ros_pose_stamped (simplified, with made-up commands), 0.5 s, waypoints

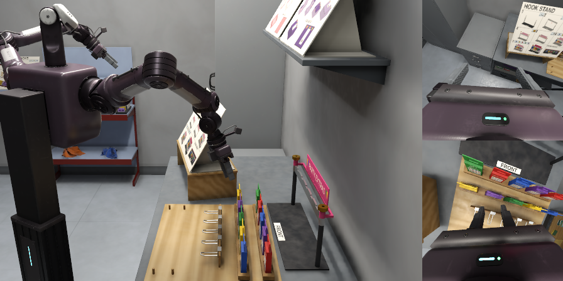R 288 -569 204, 10 -32 -94, -63 -75 19, 36. L 590 231 507, 48 -51 -72, -72 -69 1, 110. Base. Camera -931 -1211 827, 81 48 -33, 51 -86 0
right_pose: {position: {x: 0.2882, y: -0.5693, z: 0.2040}, orientation: {x: 0.931, y: -0.323, z: 0.101, w: 0.136}}
right_gripper: {position: 0.0362}
left_pose: {position: {x: 0.5899, y: 0.2312, z: 0.5072}, orientation: {x: 0.853, y: -0.361, z: 0.346, w: 0.151}}
left_gripper: {position: 0.1100}
base: {forward: 0.0000, left: 0.0000, turn_left: 0.000}

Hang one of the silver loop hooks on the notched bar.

right_pose: {position: {x: 0.2849, y: -0.5782, z: 0.2001}, orientation: {x: 0.931, y: -0.324, z: 0.101, w: 0.131}}
left_pose: {position: {x: 0.5862, y: 0.2200, z: 0.5110}, orientation: {x: 0.853, y: -0.363, z: 0.346, w: 0.146}}
base: {forward: -0.0020, left: -0.0036, turn_left: -0.001}
